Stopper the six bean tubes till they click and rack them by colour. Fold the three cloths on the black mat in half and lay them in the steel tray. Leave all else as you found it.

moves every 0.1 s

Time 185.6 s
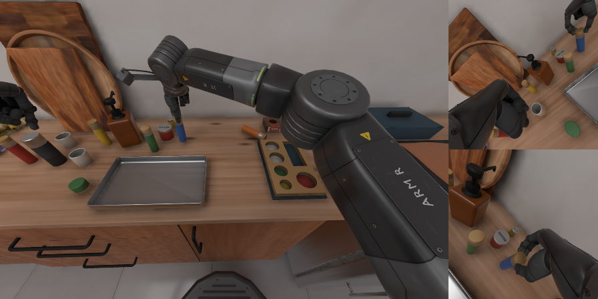C545 R459572365500600500466500594022t515527624i524565625m507564625r490542556l478542551e538532304 L381556327500600499492499400000t521456580i517452625m506456575r490460566l478461560e365551241 E500537

R509481500500501500500m499494498r500502499
R519480503500502500500t501514497i499492498
R528481504500503500500
R538483505500505500500
R544486506500506500500
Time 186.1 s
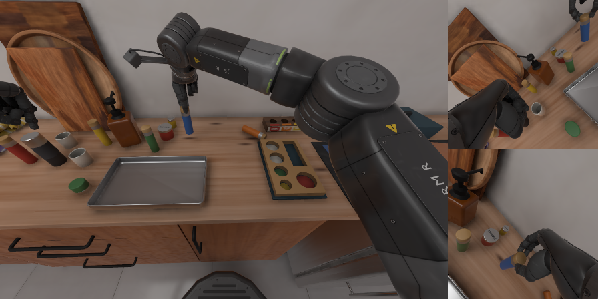C545 R468564367500600500470500595022t515527624i524565626m506563625r490543556l478542551e545527305 L381556327500600499492499400000t521456580i517452625m506456575r490460566l478461560e365551241 E500537

R545491507500506500500
R542495507499505500500
R540498506499505500500
R539499505500506500500
R539499505500506500500
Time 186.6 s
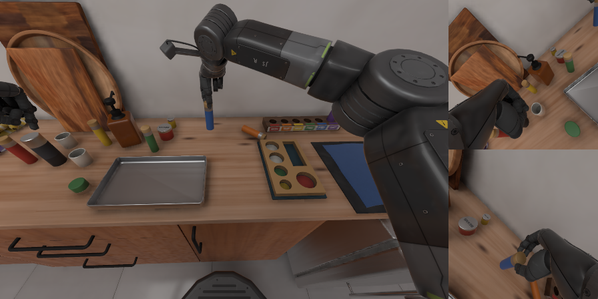C545 R488562371500600499479501598022t515528624i524565626m506563625r490543556l478542551e561526305 L381556327500600499492499400000t521456580i517452625m506456575r490460566l478461560e365551241 E500537

R539498506500506500500
R540498507500506500500
R541499506500506500500
R541499506500507500500
R541499506500507500500
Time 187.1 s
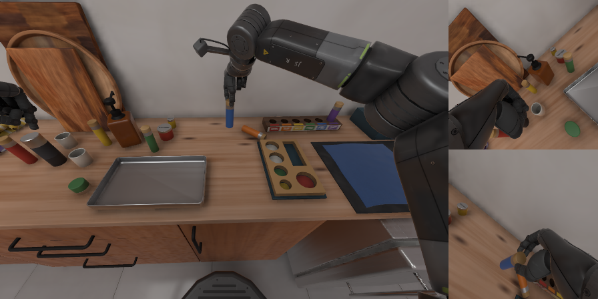C545 R507562374499600499489500599022t515528624i524565626m506563625r490543556l478542551e574526303 L381556327500600499492499400000t521456580i517452625m506456575r490460566l478461560e365551241 E500537

R541498506500507500500
R541499506500506500500
R541499506500507500500
R542499507500507500500
R541499507500507500500
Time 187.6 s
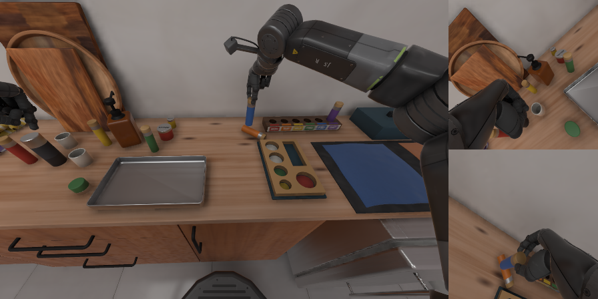C545 R527562378499600499501501600022t515528624i524565626m506563625r490543556l478542551e585528300 L381556327500600499492499400000t521456580i517452625m506456575r490460566l478461560e365551241 E500537

R541498507500507499500
R542499506500507499500
R542499506500507500500
R542499506500506500500
R542499507500506500500
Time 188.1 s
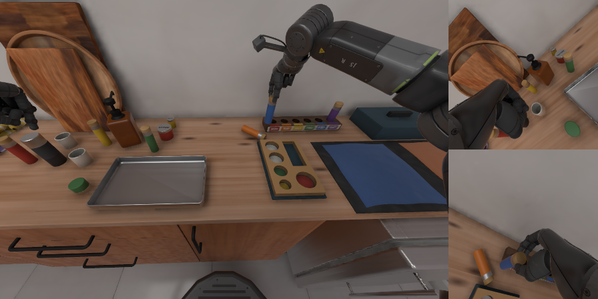C545 R546562382500600499512501599022t515528624i524565626m506563625r490543556l478542551e593529297 L381556327500600499492499400000t521456580i517452625m506456575r490460566l478461560e364551241 E500537

R542499507500507500500t502514496i498491497
R541499507501507500500
R541499507501507500500
R541499507500506500500
R541499507500506500500
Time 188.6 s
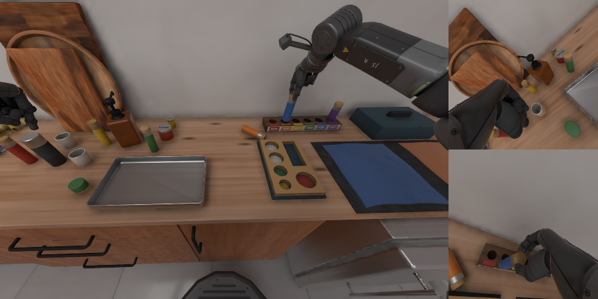C545 R566562386500600500523500597022t515527624i524564625m506563625r490543556l478542551e599531294 L381556327500600499492499400000t521456580i517452625m506456575r490460566l478461560e364551241 E500537

R541499507500506500500
R541499507500506500500
R540499507500506500500
R539499506501505500500
R537500506501505499500
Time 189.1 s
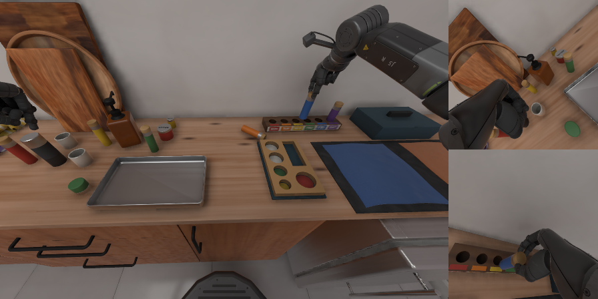C545 R585562390499600500532501595022t515527624i524564625m506563625r490543556l478542551e601532293 L381556327500600499492499400000t521456580i517452625m506456575r490460566l478461560e364551240 E500537

R536500506500504499500
R535500507500504500500
R532501506500504500500
R529502505501504500500
R522503504
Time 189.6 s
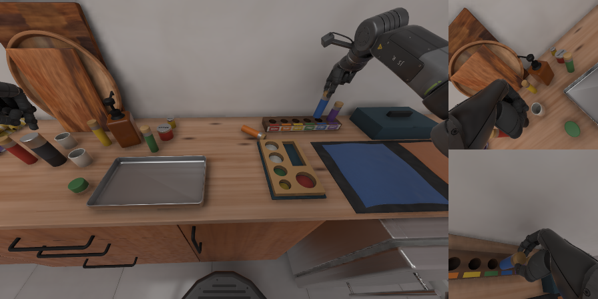C545 R601563393500600500539501592022t515527624i524564625m506563625r490543556l478542551e600533295 L380556327500600499492499400000t521456580i517452625m506456575r490460566l478461560e364551240 E500537

R516503503
R508505501500501500500
R504506499
R501507499
R501507499
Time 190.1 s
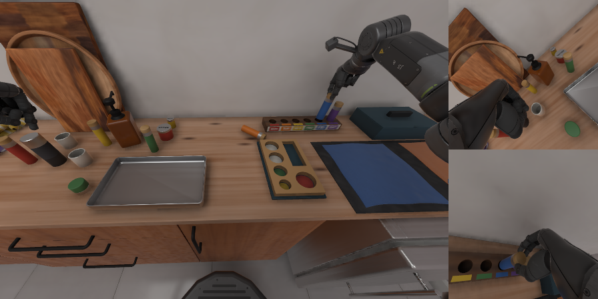C545 R605566395499600500540500591022t515527624i524564625m506563625r490543556l478542551e599535295 L381556327500600499492499400000t521456580i517452625m506456575r490460566l478461560e364551240 E500537

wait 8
R500499499
hold
hold
hold
R501501498
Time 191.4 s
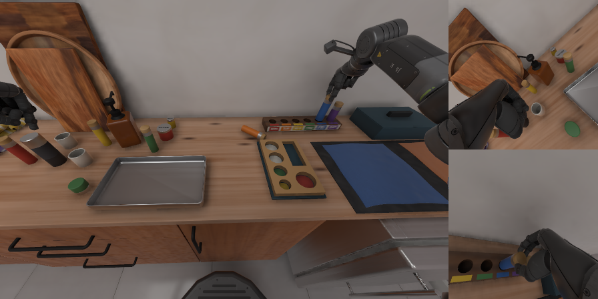C545 R605567395500600500540500591022t515527624i524564625m506563625r490543556l478542551e600536295 L381556327500600499492499400000t521456580i517452625m506456575r490460566l478461560e364551240 E500537

R501503498
R501504498
R501503499
R501503499
R501503499
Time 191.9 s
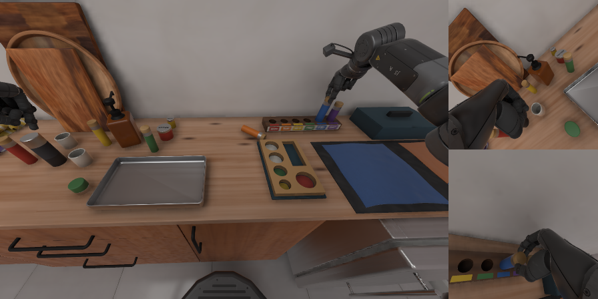C545 R605569395499600500540500591022t515527624i524564625m506563625r490543556l478542551e601537295 L381556327500600499492499400000t521456580i517452625m506456575r490460566l478461560e364551240 E500537

hold
R500500499
hold
Rt500514496m501495498
hold
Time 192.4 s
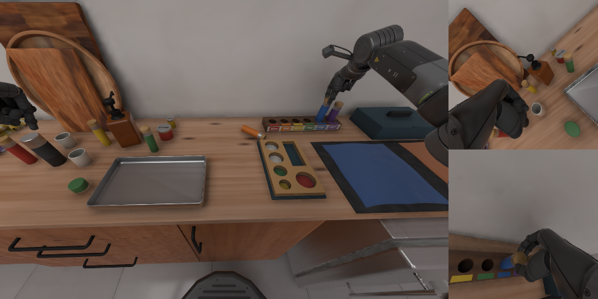C545 R605570395500600500540500591022t515527624i524564625m506563625r490543556l478542551e601537295 L381556327500600499492499400000t521456580i517452625m506456575r490460566l478461560e364551240 E500537

R501500498
R501503498
R501506499
R501507499
R501507499
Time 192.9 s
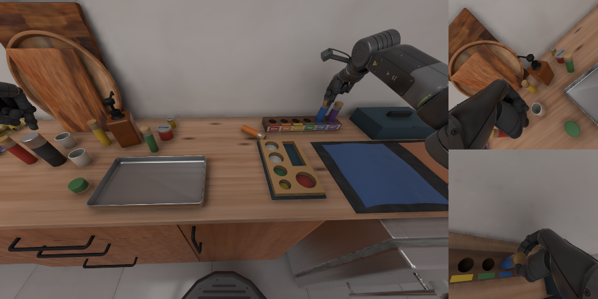C545 R605573395500600500540500591022t514527624i524564625m507564625r490543556l478542551e602538295 L380556327500600499492499400000t521456580i517452625m506456575r490460566l478461560e364551240 E500537

R501506499t502515496i498492498
R500505499
R500503499
hold
hold
Rt501507498i499496499m500497499
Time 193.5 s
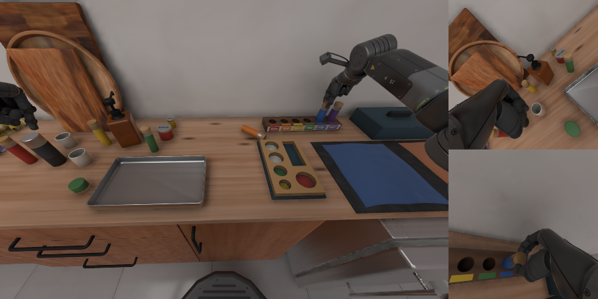C545 R605575395500600500540500591023t515527624i523565626m507564625r490543556l478542551e602539295 L381556327500600499492499400000t521456580i517452625m506456575r490460566l478461560e364551241 E500537

R501499499t500501500i500499500m500499500
Rt500499500i500501500m500501500
Rt500499500i500502500m500502500
Rt500499500i500502500m500503500
Rt500498500i500503500m500503500
R500497499t500492500i500508500m500509500r500498504l501498502
Rt500493500l500499503
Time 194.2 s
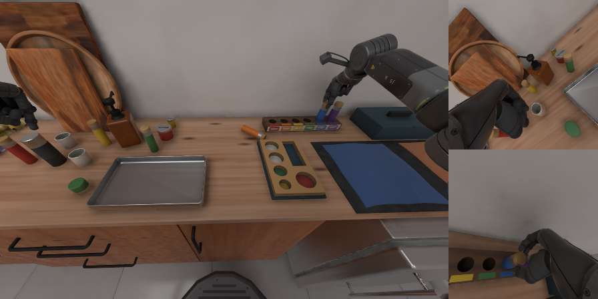C545 R605574395500600500540500591037t514520625i523572626m507572625r490542558l478541552e602539294 L381556327500600499492499400000t521456580i517452625m506456575r490460566l478461560e364551240 E500537

Rt500496500r500498507l501498506
R501498498r500500504l500499504
Rt501500500r500500504l500500502
Rl500500502
Rr500500502l501499502
Rl501499502 Lt500500502i500497501
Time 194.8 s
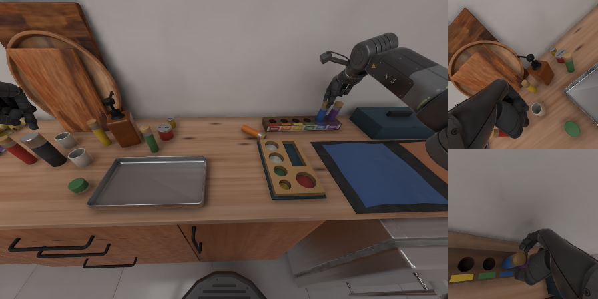C545 R605574395500600500540500591042t515518624i523575626m507575625r490541564l478539558e602539294 L381556327500600499492499400000t521456580i517452625m506456575r490460566l478461560e364551240 E500537

Rr500499501 Lt499502517i499483504m499499511
Rr500499501l500500501 Lt497519538i501463504m499488533
Lt495542540i504455500m499459546l501500500
Lt496551523i506463496m501446535
Li505477495m501458516
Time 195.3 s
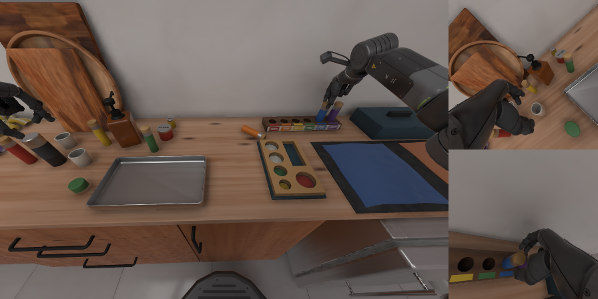C545 R605574395500600500540500591042t515518624i523575626m507575625r490540566l478539560e602539294 L380556327500600499492499400067t516494625i520406628m505419623r490460566l478461560e364551240 E500537

Lt499518498i503488497m501474502
hold
Li501497499
hold
hold
R500494499 L505499499t500490501i500505501m500506500
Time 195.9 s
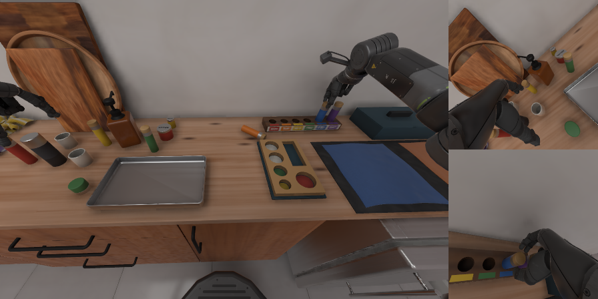C545 R605574395500600500540500591042t515518624i523575626m507575625r490540566l478539560e602539294 L381556327500600499492499400096t515512623i524394624m506393626r490460566l479461560e364551240 E500537

R500489499 L510499499500501500500t500484501i500511501m500511500
R500483499 L517500500t500485501i500513501m500511500
R500480498 L521500501500502500500t500488500i500512500m500511500
R499478492500499500500 L527501502501503500500t500487500i500511500m500512500
R497477485500497500500 L530502503501503500500t500487500i500511500m500512500e501496509
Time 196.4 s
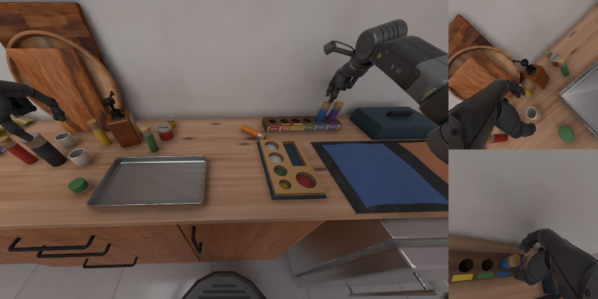C545 R605566394499600500540500592042t515518624i523575626m507575625r490540566l478539560e601535294 L389556328500600500489500401063t515490624i523413626m506411626r490460566l479461560e365551242 E500537

R496479475500496500500 L531503504500503500500t500494500i500511500m500512500e502496511
R494480468500495500500 L532502506500503500500t500497500i500505500m500506500e503496514
R493485466500495500500e527493473 L531504507500503500500t500498500i500505500m500505500
R492487468500495500500 L530504508500503500500t500499500i500502500m500502500
R492488468499496501500 L529505509500503500500t500494499i500504499m500504499r500500498l500500498
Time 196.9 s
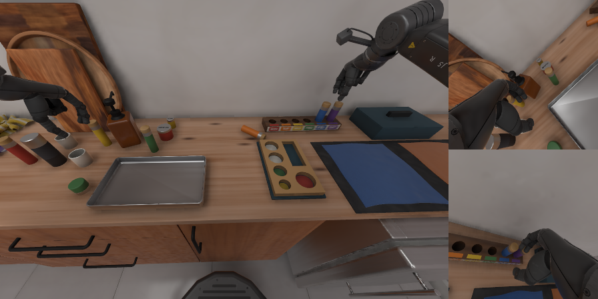C545 R602558380500600500533499594042t515518624i523575626m507575625r490540566l478539560e613532283 L403559331500600500485500401044t515482624i523424626m506423626r490460566l479461560e366549249 E500537

R491489469499496501500 L527505510500503499500t500499500i500501500m500501500r500500499l501500500
R490489470500495500500 L526506511t500495499i500504499m500504499l501500499
R490489470500495500500 L526506511500502500500t500502500i500499500m501500500r500500501l500500501
R490490469500495500500 L526506511500503500500i500499500
R489490469499495501500 L525506513
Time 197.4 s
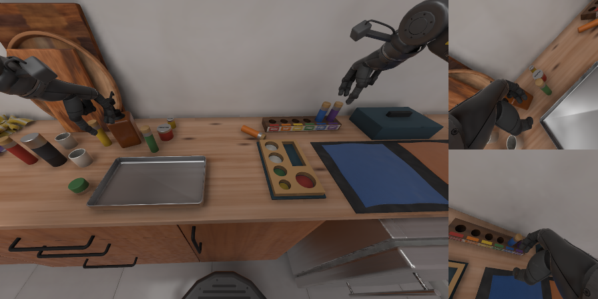C545 R597554366500600500526500597042t515518624i523575626m507575625r490540566l478539560e621532274 L416562337500600499480499402040t515480624i523425625m507425625r490460566l478461559e369549258 E500537

R488492469499495501500 L525507518501502500500
R487492469499495500500 L526507522501502500500
R487493469500495500500 L526508525500503500500
R486493468500495500500 L524509525500502500500
R486494468500495500500 L520511523500502500500
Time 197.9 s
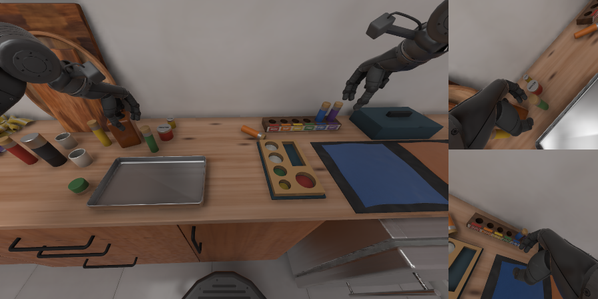C545 R591550351500600500517500598042t515518624i523575626m507575625r490540566l478539560e626533266 L428566348500600499476499403041t515481624i523425625m507425625r490460566l478461560e375550271 E500537

R485494469499495500500 L515512518
R486495471499496500500 L509512511501501500500e505502508
R487497473500496501500e505500488 L505513505e501502502
R489498478500497501500 L501513501
R491498482500497500500 L500512500
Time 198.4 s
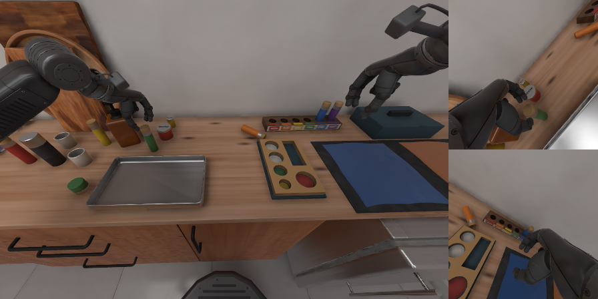C545 R584548338499600500511500599042t515518624i523575626m507575625r490540566l478539560e629534259 L433572354500600500475500403041t515481624i523425625m507425625r490460566l478461560e378551274 E500537

R493498487 L499511499
R495499490500498500500 L500509499
R497499494 L500505499
hold
hold
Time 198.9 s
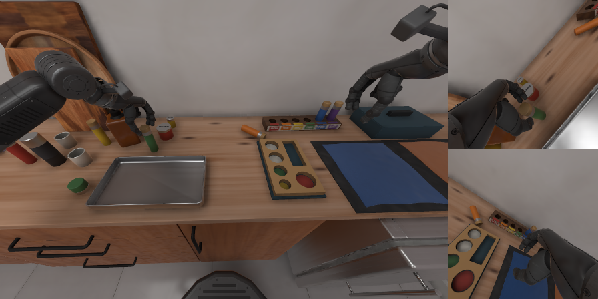C545 R582548334500600500508500600042t515518624i523575626m507575625r490540566l478539560e630534258 L433576354500600500475500403041t515481624i523425625m507425625r490460566l478461560e377553274 E500537

hold
hold
R500499499
hold
L499499499
hold
L499499499
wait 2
Lt500496500i500504500m499505500
hold
Lt500496500i500504500m500505500
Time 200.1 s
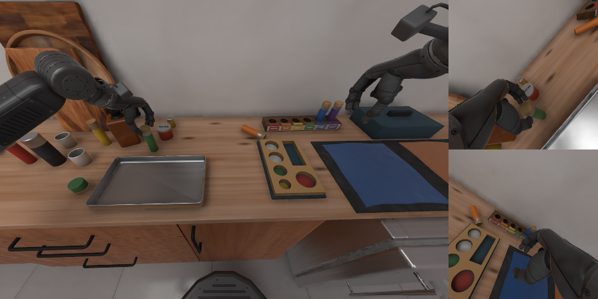C545 R582548334500600500508500600042t515518624i523575626m507575625r490540566l478539560e630534258 L432576354500600500475500403034t515478624i523429625m506429625r490460566l478461560e377553274 E500537

Lt500497500i500504500m500505500
Lt500497500i500504500m500505500
Lt500497500i500504500m500505500
Lt500497500i500504500m500505500
Lt500497500i500504500m500502500
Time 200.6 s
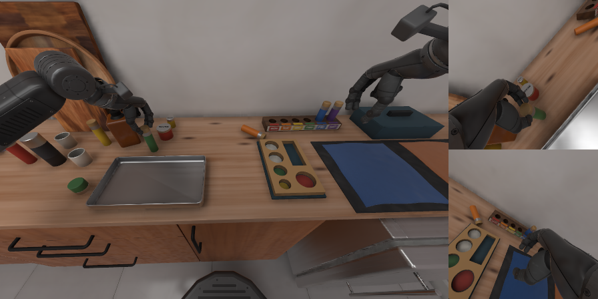C545 R582548334500600500508500600042t515518624i523575626m507575625r490540566l478539560e630534258 L432576354500600500475500403025t515475624i523435625m506435626r490460566l478461560e377553274 E500537

Lt500501500i500504500m500499500
Li500502500
Lt500494499m500504499
Lt501488498i500503499m500506498r500500497l501500497
Lt500492499i500501499m500504499
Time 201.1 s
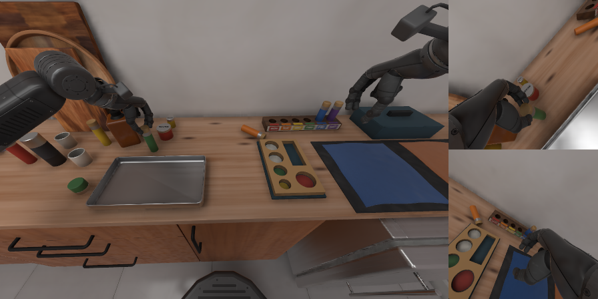C545 R582548334500600500508500600042t515518624i523575626m507575625r490540566l478539560e630534258 L432576354500600500475500403023t516474624i524436625m506436625r490460564l479461558e377553274 E500537

Lt500492499i499503499m500504499r500500497
Lt500491498i499504499m500505498r500500497l501499497
Lm500506498
Lt501490498r500500497l500499498
L500498499r500499497l500500498
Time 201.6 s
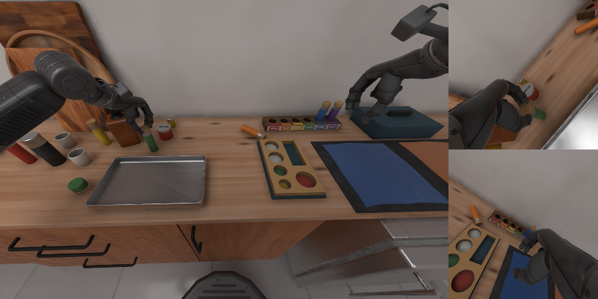C545 R582548334500600500508500600042t515518624i523575626m507575625r490540566l478539560e630534258 L432576354500600500475500403023t515473624i524436625m507435625r490460560l479460554e377553274 E500537

L500494499l500500498
L500488499t501490497i499505498r500499498l500499498
L500482499t500489497m499507497r500499498
L500479499l500499499
L501477499500499500500r499499499l500499499
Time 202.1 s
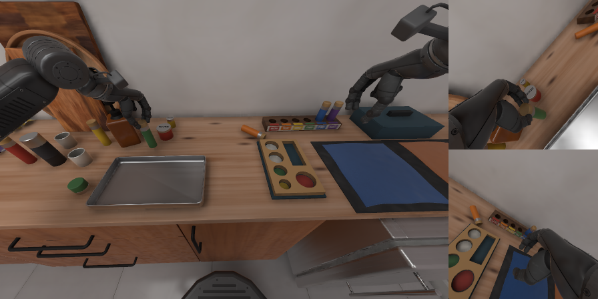C545 R582548334500600500508500600042t515518624i523575626m507575625r490540566l478539560e630534258 L432570354500600500475500403022t516473624i523436625m506436625r490458557l478459552e378551275 E500537

L503477500500497500500t501488497r499499499
L505477501500494500500t501487497i499506499r500499499
L506480501500492500500
L506483501500493500500
L505488500500494500500m500507497
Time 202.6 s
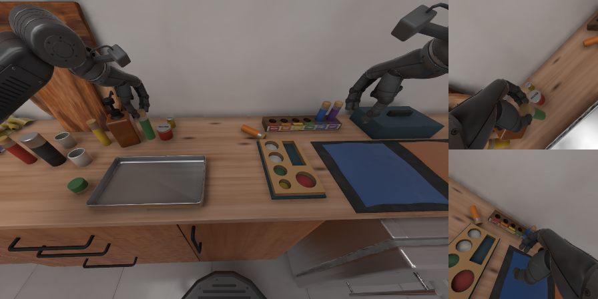C545 R582548334500600500508500600042t515518624i523575626m507575625r490540566l478539560e630534258 L435561355500600500485500401022t516473624i523437625m506436625r490457556l478458551e381546279 E500537

L502493500
hold
hold
hold
hold
B500500495
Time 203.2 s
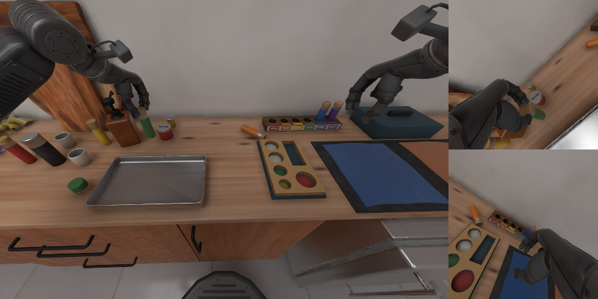C545 R582548334500600500508500600042t515518624i523575626m507575625r490540566l478539560e630534258 L435560355500600500487500401022t516473624i523437625m506436625r490457556l478458551e382545280 E500537

B500500485
B500500474
B500500464
B500500455
Lt500487496m500507498 B500500446
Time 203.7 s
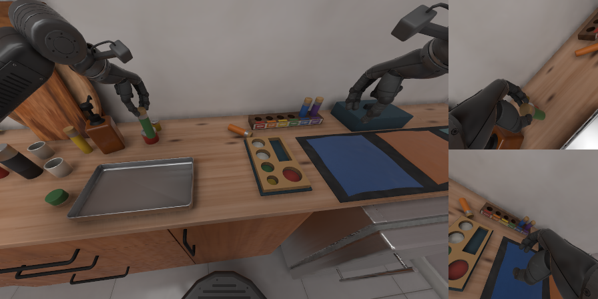C545 R582548334500600500508500600042t515518624i523575626m507575625r490540566l478539560e630534258 L435560355500600500487500401022t516473624i523437625m506436625r490457556l478458551e382545280 E500537

B500500440
B500500433
B500500426
B500500423
B500500421
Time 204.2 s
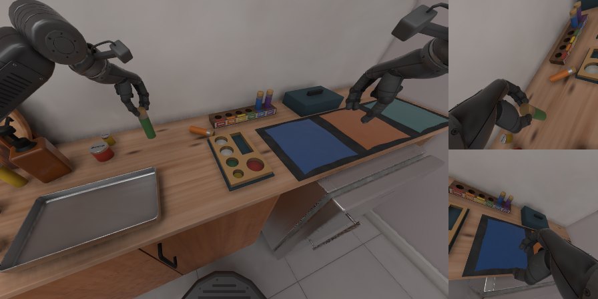C545 R582548334499600500508500600042t515518624i523575626m507575625r490540566l478539560e630534257 L435560355500600500487500401022t515473624i523436625m506436626r490457556l478458551e382545280 E500537

B500500419
B500500419
B500500422
B500500424
B500500430
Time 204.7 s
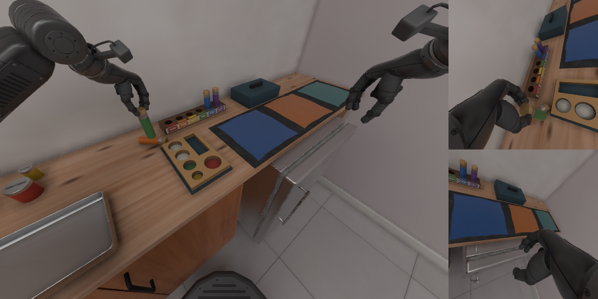C545 R582548334499600500508500600042t515518624i523575626m507575625r490540566l478539560e630534258 L435560355500600500487500401022t515473624i523436625m506436626r490457556l478458551e382545280 E500537

B500500436
B500500442
B500500450
B500500458
B500500467
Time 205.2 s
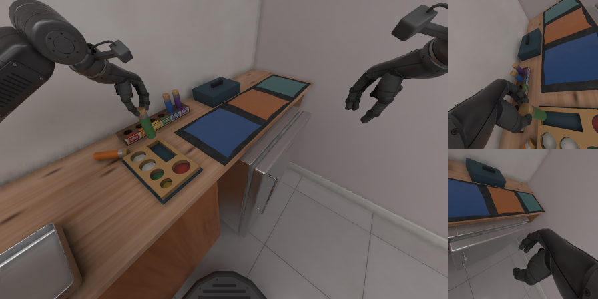C545 R582548334499600500508500600042t515518624i523575626m507575625r490540566l478539560e630534258 L435560355500600500487500401022t515473624i523436625m506436626r490457556l478458551e382545280 E500537

B500500478
B500500489
hold
hold
hold
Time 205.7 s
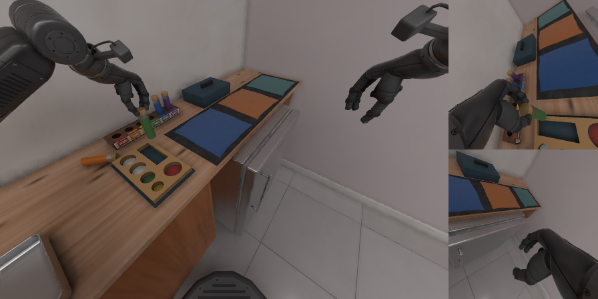C545 R582548334499600500508500600042t515518624i523575626m507575625r490540566l478539560e630534258 L435560355500600500487500401022t515473624i523436625m506436626r490457556l478458551e382545280 E500537

hold
hold
E510499
E535498
E568497
E599496
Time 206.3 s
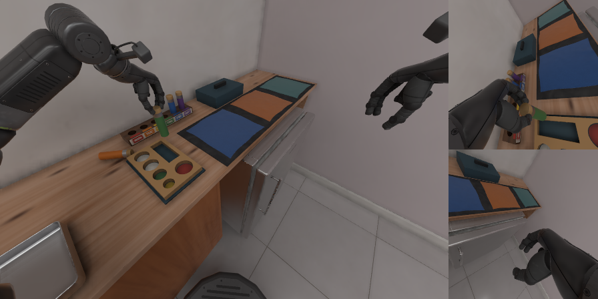C544 R594549324500600500520500598042t515518624i523575626m507575625r490540566l478539560e632534242 L450560361500600500475500403022t515473624i523436625m506436626r490457556l478458551e389546293 E507537

E619496
E622496
E606496
E573497
hold
